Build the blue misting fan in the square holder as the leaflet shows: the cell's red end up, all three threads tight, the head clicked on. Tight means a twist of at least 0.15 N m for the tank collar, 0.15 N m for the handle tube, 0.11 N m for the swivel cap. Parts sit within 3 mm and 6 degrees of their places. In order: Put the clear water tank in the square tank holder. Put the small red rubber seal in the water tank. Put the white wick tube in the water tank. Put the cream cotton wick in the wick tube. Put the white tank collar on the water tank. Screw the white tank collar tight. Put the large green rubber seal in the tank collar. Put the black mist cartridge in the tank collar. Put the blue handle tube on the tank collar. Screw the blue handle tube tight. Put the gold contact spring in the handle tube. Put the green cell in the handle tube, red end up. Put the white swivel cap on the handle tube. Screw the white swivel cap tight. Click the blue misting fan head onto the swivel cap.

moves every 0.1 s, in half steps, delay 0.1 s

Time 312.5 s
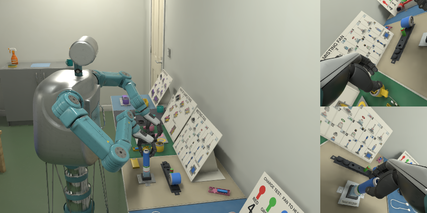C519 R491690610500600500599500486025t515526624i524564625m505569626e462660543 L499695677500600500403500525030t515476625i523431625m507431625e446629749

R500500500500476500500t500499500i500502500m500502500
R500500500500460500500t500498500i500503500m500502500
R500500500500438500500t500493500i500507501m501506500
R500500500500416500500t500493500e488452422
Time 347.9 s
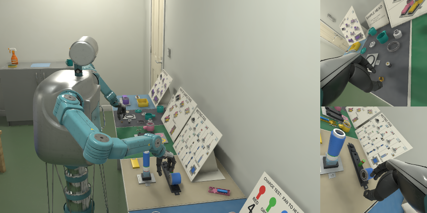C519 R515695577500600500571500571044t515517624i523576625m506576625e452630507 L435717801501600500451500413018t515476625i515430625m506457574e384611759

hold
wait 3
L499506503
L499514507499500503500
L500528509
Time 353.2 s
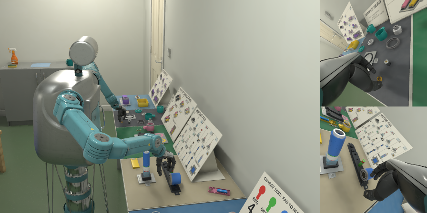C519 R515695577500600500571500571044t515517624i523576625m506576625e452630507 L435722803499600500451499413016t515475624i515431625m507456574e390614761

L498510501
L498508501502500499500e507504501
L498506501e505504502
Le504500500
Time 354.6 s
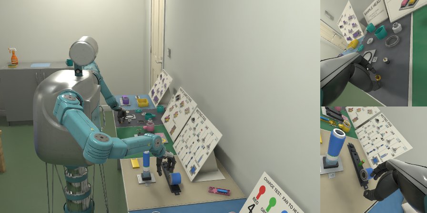C519 R515695577500600500571500571044t515517624i523576625m506576625e452630507 L435725803500600500451500413016t515475624i515431625m507456574e392615761

L500502500
L500504500
hold
hold
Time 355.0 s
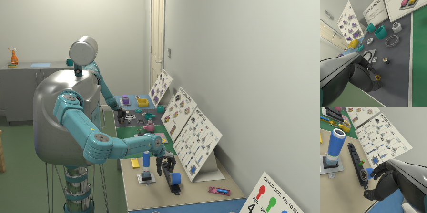C519 R515695577500600500571500571044t515517624i523576625m506576625e452630507 L435725803500600500451500413016t515475624i515431625m507456574e393615761

L499500498t500499500
L498498496497500499500t500495500i500504500
L498498496
Lt500495500
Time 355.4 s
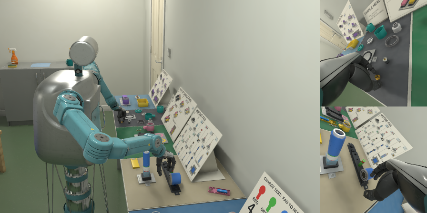C519 R515695578500600500571500571044t515517624i523576625m506576625e452630507 L435725803500600499451499413012t515472624i515434625m507456574e392615761

Lt500496500i500504500
Lt500496500i500504500
Lt500496500i500504500
Lt499496500i500504500
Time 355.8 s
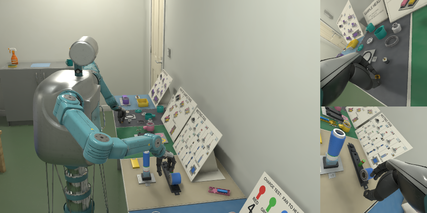C519 R515695577500600500571500571044t515517624i523576625m506576625e452630507 L435725803500600499451499413006t516468624i516437625m507456574e392615761

Lt499496500i500504500
Li500504500
Lt500498499i500502499
Lt501498499m500500498
Lt501496499i501504499m500500497
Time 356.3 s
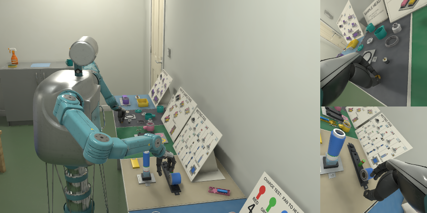C519 R515695577500600500571500571044t515517624i523576625m506576625e452630507 L435725803500600499451499413001t515465624i516441625m507456574e392615761

hold
Lm500500497
Li500503499
hold
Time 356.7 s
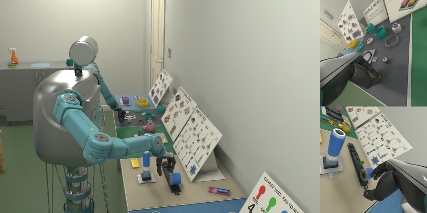C519 R515695577500600500571500571044t515517624i523576625m506576625e452630507 L435725803500600499451499413001t515465624i516441625m507456570e392615761

hold
L500496500
L500494500
L500492500
L500490500
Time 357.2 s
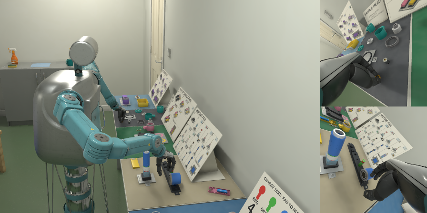C519 R515695577500600500571500571044t515517624i523576625m506576625e452630507 L435724803500600499451499413001t515464624i516441625m507456570e391614761

L500488500
L500490500
hold
hold
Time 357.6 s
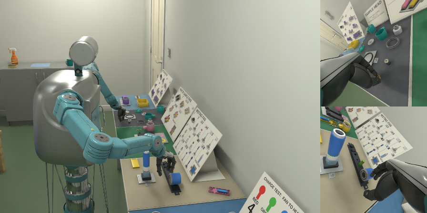C519 R515695577500600500571500571044t515517624i523576625m506576625e452630507 L435722803500600499451499413001t515464624i516441625m507456570e390613761

hold
L502486499500504500500
L504470494500506500500
L510450480500510500500
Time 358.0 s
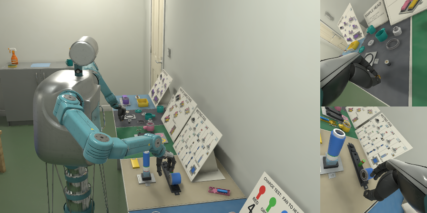C519 R515695578500600500571500571044t515517624i523576625m506576625e452630507 L435719802500600499449499414001t515464624i516441625m507456570e389610760

L522436463500514500500
L536436441500518500500
L550446422500520500500
L557462409500522500500
